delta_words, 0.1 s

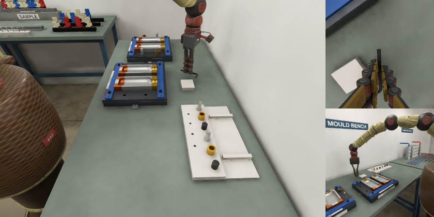R 128 427 768, 0 100 0, 47 0 88, 6. Camera 481, 0 67 74, 100 1 0

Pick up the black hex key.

R left 1 up 29 near 2 cw 4 close 6
